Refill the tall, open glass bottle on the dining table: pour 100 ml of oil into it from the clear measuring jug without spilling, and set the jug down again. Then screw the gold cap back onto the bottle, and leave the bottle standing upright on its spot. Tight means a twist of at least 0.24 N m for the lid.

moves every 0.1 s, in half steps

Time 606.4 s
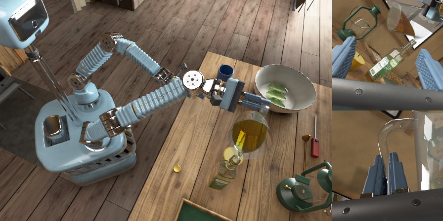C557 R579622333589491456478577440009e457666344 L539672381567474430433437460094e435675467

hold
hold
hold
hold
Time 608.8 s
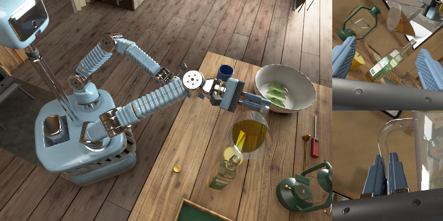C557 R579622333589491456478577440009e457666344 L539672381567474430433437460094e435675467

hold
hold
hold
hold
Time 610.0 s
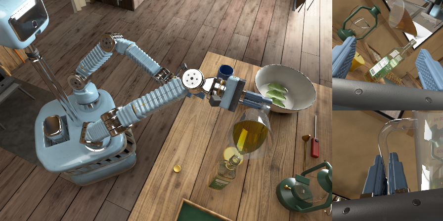C557 R578619332588490454481582445009e458666345 L539672381567474430433437460094e435675467

R495488497503500497500
R495488497
R494490500501500498500
R494490500501500498500
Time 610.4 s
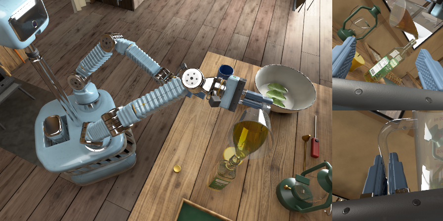C557 R577618331588490454482583448009e459667346 L539672381567474430433437460094e435675467

hold
hold
R497496503
R500500506494500502500
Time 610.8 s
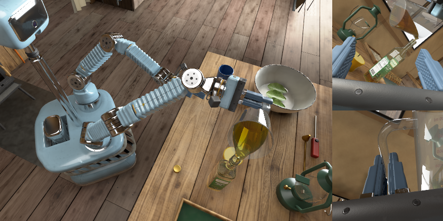C557 R577618331588490454483583448009e459667345 L539672381567474430433437460094e435675467

R500504508491500504500
R503508510489500505500
R500506508491500504500
R500506508491500504500
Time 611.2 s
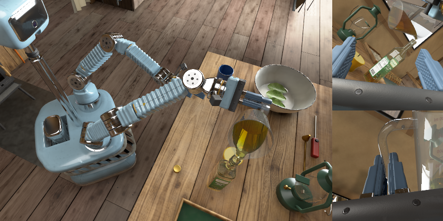C557 R578621333589490455479579442009e458666345 L539672381567474430433437460094e435675467

R500502506493500504500
R499500504495500503500
hold
R497496503
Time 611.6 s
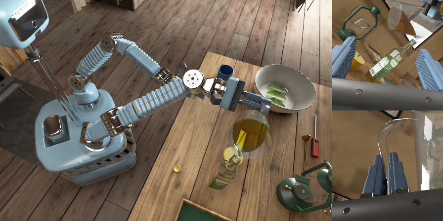C557 R579622333589491455478577440009e458666345 L539672381567474430433437460094e435675467

hold
hold
hold
hold
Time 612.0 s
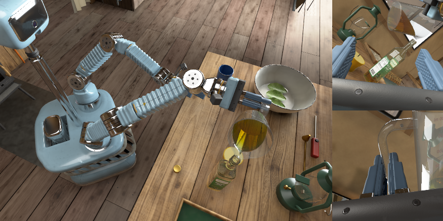C557 R579622333589491455478577440009e458666345 L539672381567474430433437460094e435675467

hold
hold
hold
hold
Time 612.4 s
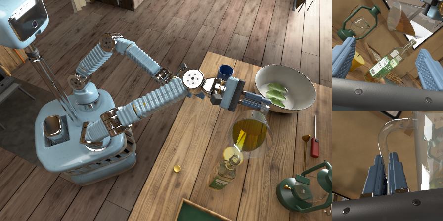C557 R579622333589491455478577440009e458666345 L539672381567474430433437460094e435675467

hold
hold
hold
hold
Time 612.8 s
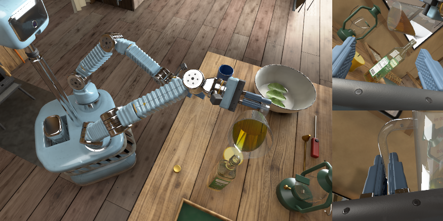C557 R579622333589491455478577440009e458666345 L539672381567474430433437460094e435675467

hold
hold
hold
hold
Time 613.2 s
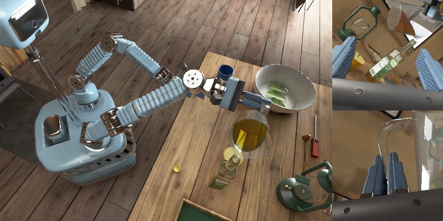C557 R579622333589491455478577440009e458666345 L539672381567474430433437460094e435675467

hold
hold
hold
hold
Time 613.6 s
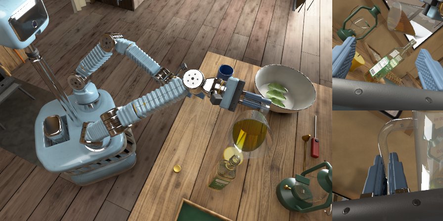C557 R579622333589491455478577440009e458666345 L539672381567474430433437460094e435675467

hold
hold
hold
hold
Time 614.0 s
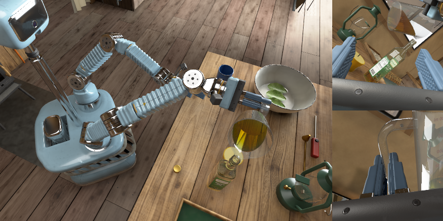C557 R579622333589491455478577440009e458666345 L539672381567474430433437460094e435675467

hold
hold
hold
hold
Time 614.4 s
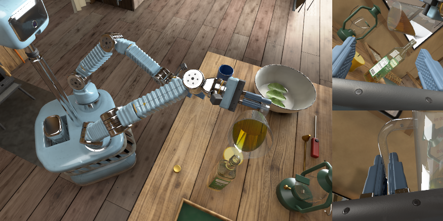C557 R579622333589491455478577440009e458666345 L539672381567474430433437460094e435675467

hold
hold
R500496506492500502500 L489492507504500501462
R501500512487500505500 L481486513510500499500
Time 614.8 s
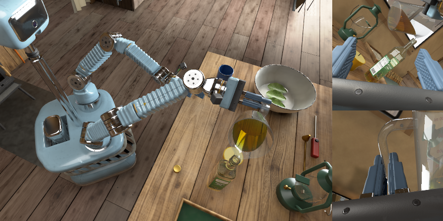C557 R579622334589491455477575438009e458666345 L538672381567475430433438458084e434674468

R505504517482500509500 L470478518516502500500
R505506519480500511500 L460472523523502500500
R508510523480500511500 L450466532529502499500
R511512526480500511500 L442460538534502497500
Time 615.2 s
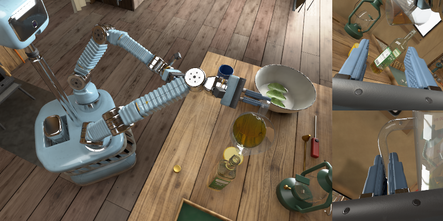C557 R581625338590492456471564429009e460667346 L529666387566488425432447449056e425668474

R515520533478498512500 L442460538535504499500e436464523
R518528539476498512500 L444460538535504499500e427458498
R524536543473500515500 L439460537537506499500e424458485
R529544554470500518500 L435458542539508498500
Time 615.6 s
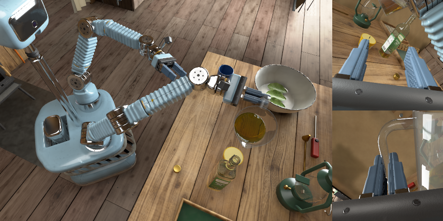C557 R587633347591494458465547419009e463669349 L517658395563507423430463439056e410659476

R524556562472502518500 L433460544539510498500
R516568560477506514500e525516516 L433460544539512500500
R509578560478510512500e523516517 L433458544539512500500
R506584561480510511500e524516521 L433458544537514499500
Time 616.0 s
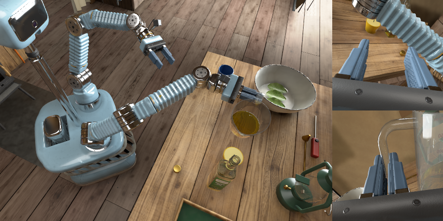C557 R590649359589496454457529415009e468671353 L503649405557528423424481437056e398655475

R503584559480510511500e527518524 L433456544537516499500
R505584557481512513500 L433458544537516499500
R506586554481512513500 L435458542535518499500
R506588556483512515500 L436460541533518500500
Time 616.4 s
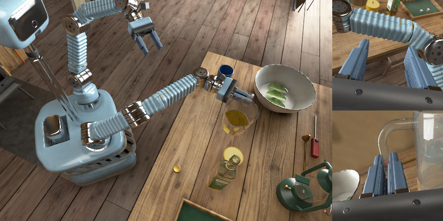C557 R592668371584498446447513416010e474676359 L490641415549547427417498444056e394654475

R505586552483510515500 L445466533529518501500
R505584550483510515500 L453470527523516500500
R505574542485510512500 L465478517516512500500
R503562534486508510500 L476486510513510501500
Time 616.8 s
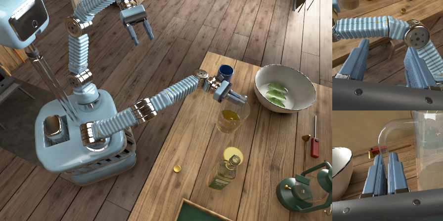C557 R593687381580500440440500420010e480683368 L482636420542558431413506451056e397654472

R500548525490506509500e523532523 L483490507
R500534515 L492496502
R500530506497500503500
R499526502
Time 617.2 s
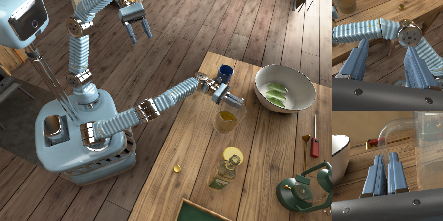C557 R594695384579501439439496421010e484688371 L480635421541560431412506453056e399655472

R500524500
R499518498497502503500
R498510499
hold
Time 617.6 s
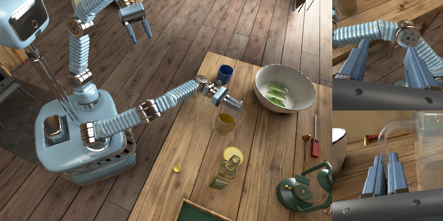C557 R594700384579501438438496421010e485689371 L481635421541560431412506453056e399655472

hold
R498494501496500501500
hold
hold
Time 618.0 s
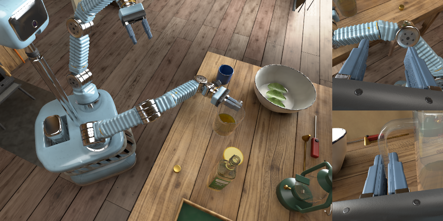C557 R594700384579501438438495421010e485689371 L481635421541560431412506453056e399655472

hold
hold
hold
hold
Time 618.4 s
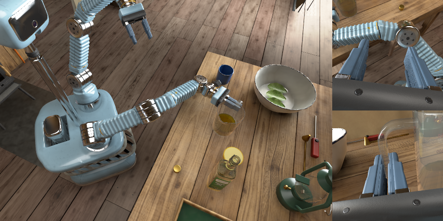C557 R594700384579501438438495421010e485689371 L481635421541560431412506453056e399655472

hold
hold
hold
hold
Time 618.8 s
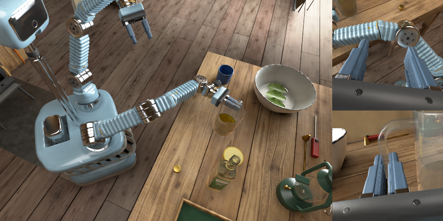C557 R594700384579501438438495421010e485689371 L481635421541560431412506453056e399655472

hold
hold
hold
hold
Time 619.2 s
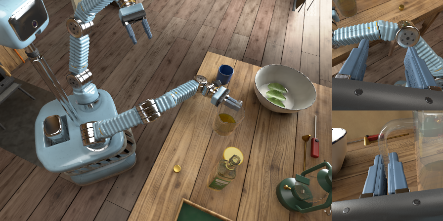C557 R594700384579501438438495421010e485689371 L481635421541560431412506453056e399655472

hold
hold
R496496501
R496498501
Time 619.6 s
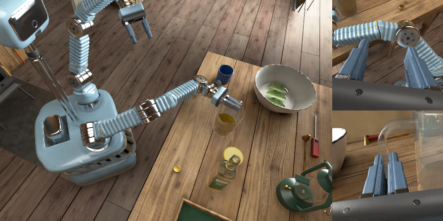C557 R594700384579501438438495421010e485689371 L480635421541560431412506453056e399655472

R498498501
hold
hold
R498500501500500500526
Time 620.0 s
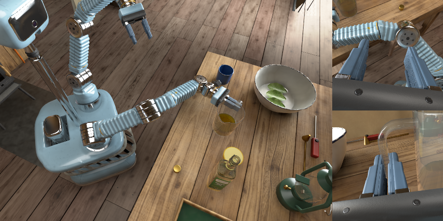C557 R594700384579501438438495421012e485689371 L480635421541560431412506453056e399655472

hold
hold
hold
hold
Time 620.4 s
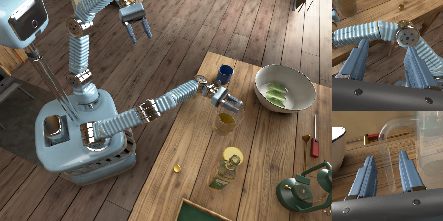C557 R594701384579501438438495421036e485689371 L480635421541560431412506453056e399655472

hold
R496494501
R484494510
R470494520
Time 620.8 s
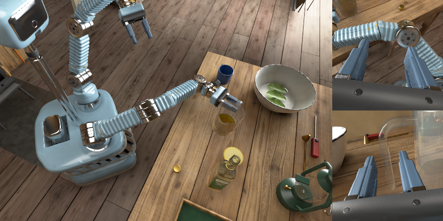C557 R592701386579501438438495421036e484689372 L480635421541560431412506453056e399655472

R457490532
R450488538
R438478539502500499500e482476501
R424468532502502501500e473466493
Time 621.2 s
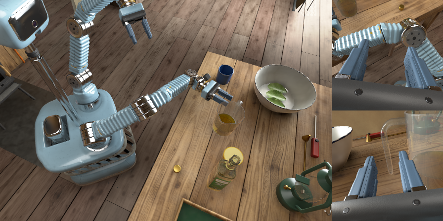C557 R580698393579501439439495421036e481684372 L480635421541560431412506453056e399655472

R408466503505504505500e460452475
R397468477508506506500e448442458
R393476456510508508500e439442448
R393486445511508510500e434446445
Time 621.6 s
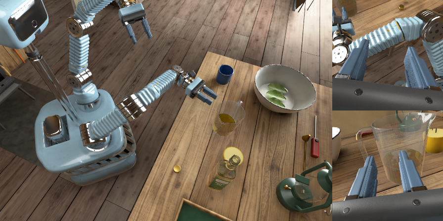C557 R559692388576508436436497423036e470672364 L480635421541560431412506453056e399655472

R397494438511508510500
R404502432511508510500
R408508425511510510500
R411514420511510510500
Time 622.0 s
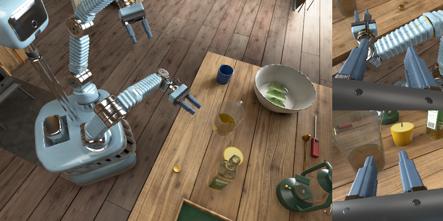C557 R539694374573517433433498426036e453662352 L480635421541560431412506453056e399655472

R416518417513508509500
R419520412513508509500
R424520406511510510500
R430522405511510512500
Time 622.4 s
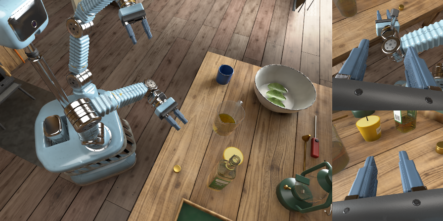C557 R522699355567527431429500430036e431655344 L480635421541560431412506453056e399655472

R437520401511508512500
R441516402511508510500
R448510406511510510500
R460504418510508508500
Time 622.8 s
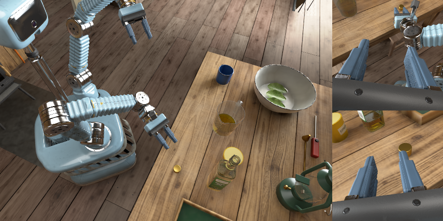C557 R511702334561537430425500434036e410654341 L480635421541560431412506453056e399655472

R472500439508506506500
R481498459
R491496482
hold
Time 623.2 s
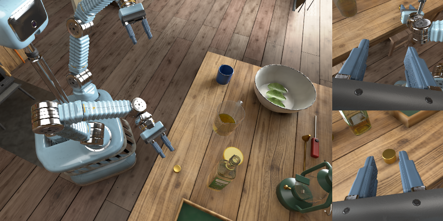C557 R508702327559540430424500436036e402655341 L480635421541560431412506453056e400655472

R498496501
hold
hold
hold
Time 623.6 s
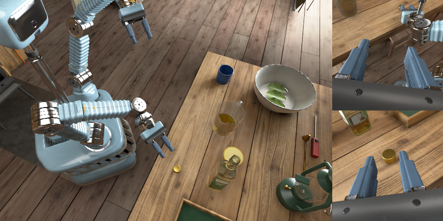C557 R508702327559540430423500436036e402655340 L480635421541560431412506453056e400655472

R500498500
hold
hold
hold
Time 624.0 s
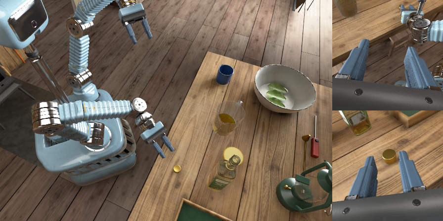C557 R508703327559540430423500436036e402655341 L480635421541560431412506453056e399655472

R505506495500500500520
R511516487
R516526481
R519528478
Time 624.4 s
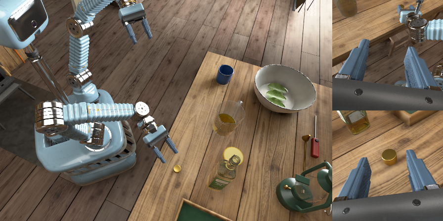C557 R511707324559540430423500436056e405655341 L480635421541560431412506453056e399655472

R519528477
R517522479
R513518480
R514514482
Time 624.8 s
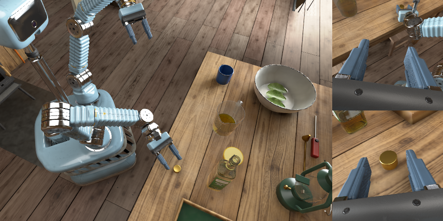C557 R515713319559540430423500436056e410655340 L480635421541560431412506453056e399655472

R514510482
R512508484
R510506485
R510506485
